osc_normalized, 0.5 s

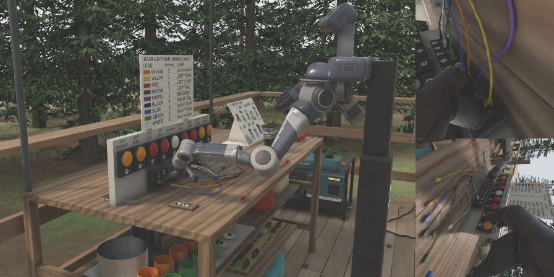R 399 -439 289, 71 0 -71, 0 100 0, 96, tips 15 -12 123, 21 106 124, 4 106 125, -13 107 122, -28 104 102. L 667 319 45, 79 16 -60, 0 97 26, 0, tips 16 -37 123, 16 -58 125, 7 -45 63, -10 -43 56, -22 -42 51. Base. Camera -224 1652 556, 45 -87 -20, -89 -46 0

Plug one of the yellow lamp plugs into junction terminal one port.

[0.000, 0.000, 0.000, 0.000, 0.000, 0.000, -1.00, 0.000, 0.000, 0.000, 0.000, 0.000, 0.000, 0.000, 0.000, 0.000, 0.000, 0.000, 0.000, 0.000, 0.000, 0.000, 0.036, 0.007, 0.011, 0.000, 0.000, 0.000, 1.00, 0.000, 0.000, 0.000, 0.000, 0.000, 0.000, 0.000, 0.000, 0.000, 0.000, 0.000, 0.000, 0.000, 0.000, 0.000, 0.000, 0.000, 0.000]
